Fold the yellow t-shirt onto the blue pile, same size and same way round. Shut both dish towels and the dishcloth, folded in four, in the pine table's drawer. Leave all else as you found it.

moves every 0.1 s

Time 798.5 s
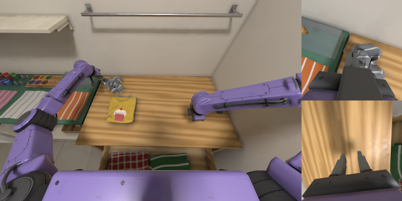C555 R566641320520596520503519402036e609533276 L401636405488579561599505513003e395593289 E500554

L510451487495509504500e492485498
L510449487495509504500e494483500
L510448487495509504500e495482500
L510447487495510504500e497480503
L510447487495510504500e499481504
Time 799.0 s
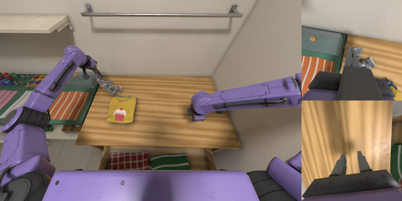C555 R566641320520596520503519402036e609533276 L405616400491582557599511500003e392587288 E500554

L509447487495510504500
L508447487495509504500
L508448488495510504500e501472504
L507449488496510504500
L507450488497511505500
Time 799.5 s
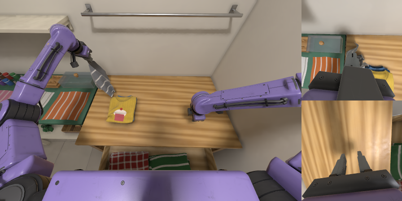C555 R566641320520596520503519402036e609533276 L408595395494585552598516485003e392577289 E500554

L506450489498511505500
L507450489498511506500e507480506
L507450489498511506500
L507450489498511506500
L506451489498511505500
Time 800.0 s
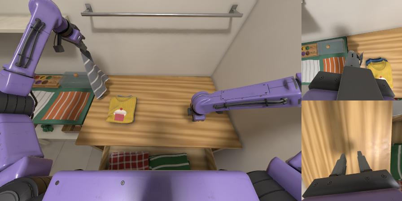C555 R566641320520596520503519402036e609533276 L411575390495586551593523470003e394568291 E500554

L506450489498511505500
L506450489498511505500e514474506
L505450489498511506500e517476507
L505450490499511506500
L505451490499510506500
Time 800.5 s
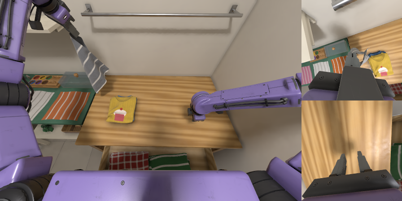C555 R566641320520596520503520402036e609533276 L413555386497587549585528456003e400558294 E500554

L505452490499510506500
L504459491499509505500
L503468493499507504500
L501480496
hold
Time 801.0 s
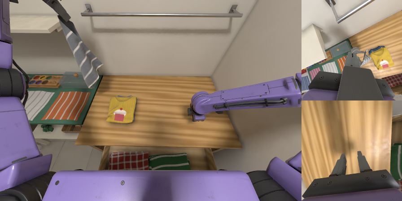C555 R566641320520596520503520402036e609533276 L415539382497588548577533446003e406547294 E500554

hold
L500500500
hold
hold
hold
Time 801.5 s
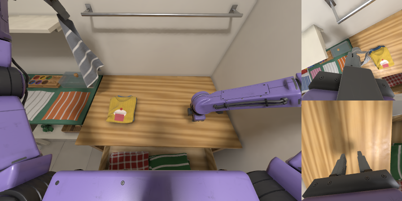C555 R566641320520596520503520402036e609533276 L415538382496588548577533446003e407546294 E500554

hold
hold
hold
hold
hold
